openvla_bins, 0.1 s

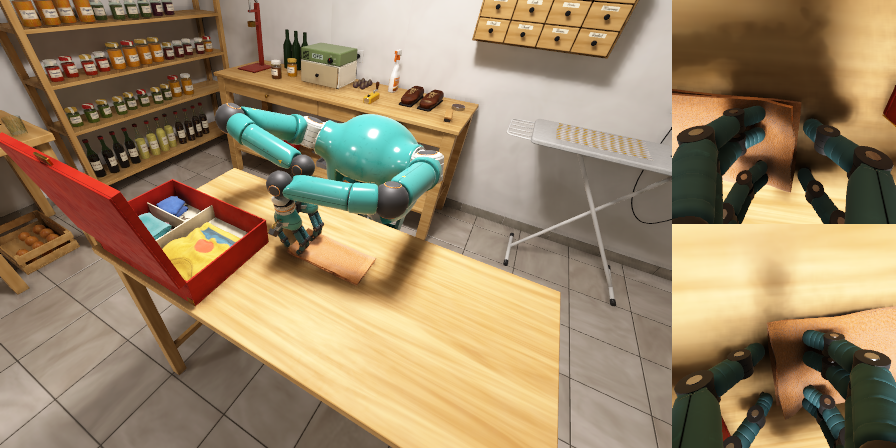R -99 30 1058, 0 85 53, 87 27 -42, 36, tips 0 -27 145, 12 26 147, -12 26 147. L -134 69 1007, 8 76 65, -86 -28 42, 36, tips 0 27 145, 12 -26 147, -12 -26 146. Base. Camera 714, 5 -78 -63

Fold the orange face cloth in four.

128 128 128 128 128 128 61 128 131 128 128 124 128 128 124 128 128 128 128 128 128 128 61 128 125 128 128 132 128 128 131 128 128 128 128
